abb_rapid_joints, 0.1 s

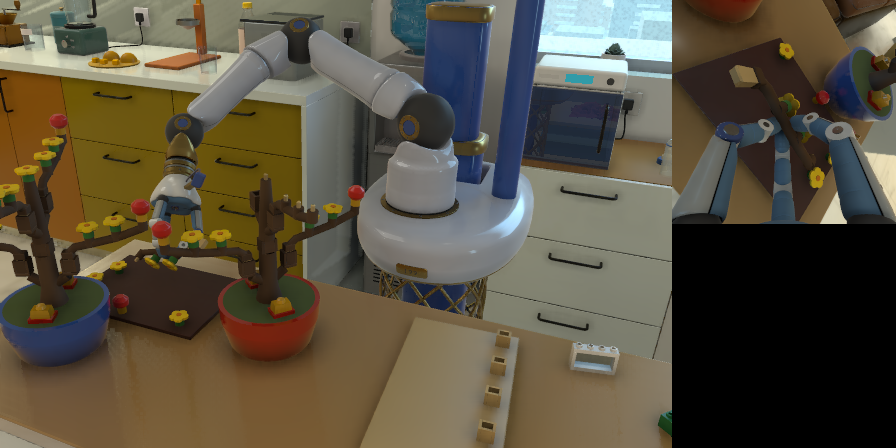R joints 111 66 63 102 -13 36 -2, 406 -367 63, 68 28 -68, 47 -87 11, 8, tips 0 -11 144, 13 8 145, -8 2 143. Torso joints 503. Base. Camera 1198 289 585, -84 -35 -42, -39 92 1
MoveAbsJ [110.9,66.1,62.7,102.2,-12.6,36.2,-1.6], vmax, fine, tool0;
g_MoveTo 7.6;
Set_thumb [0.0,-11.1,144.1];
Set_index [13.2,8.4,145.0];
Set_middle [-8.2,2.4,142.6];
Set_torso [503.2];
Set_base [0.0,0.0,0.0];

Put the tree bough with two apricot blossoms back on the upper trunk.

MoveAbsJ [113.4,70.4,64.4,102.9,-15.5,35.9,-9.5], vmax, fine, tool0;
g_MoveTo 0.0;
Set_thumb [0.0,4.0,135.1];
Set_index [-9.0,-6.4,129.0];
Set_middle [10.7,-4.7,129.6];
Set_base [0.1,0.0,0.0];
